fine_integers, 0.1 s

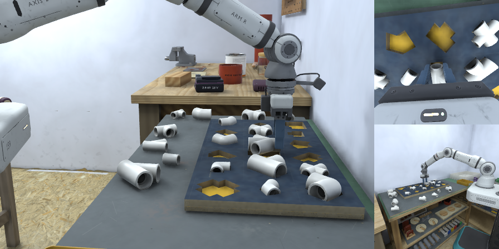R 776 21 70, 0 0 -100, -30 -95 0, 32. Base. Camera 404 -880 349, 16 96 -24, 99 -16 -1
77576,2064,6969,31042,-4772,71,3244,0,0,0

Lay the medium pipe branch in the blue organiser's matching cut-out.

77598,2066,6332,31035,-4821,96,0,-4,0,0
